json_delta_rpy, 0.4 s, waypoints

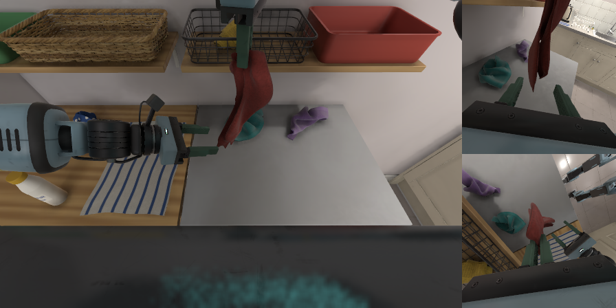R 478 -25 408, 1 -1 -100, -96 29 -1, 6. L 427 58 229, 33 -85 -41, -93 -37 0, 62. Base. Head 0 54. Camera 129 0 578, 59 0 -81, 0 -100 0

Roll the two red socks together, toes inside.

{"right": {"position": {"x": 0.2, "y": 0.1, "z": -0.2}}, "left": {"position": {"x": 12.8, "y": -40.6, "z": -10.6}, "rotation": {"roll": -0.5, "pitch": 0.0, "yaw": 0.4}, "grip": 0.54}, "base": {"forward": 0.0, "left": -0.1, "turn_left": 0.0}}
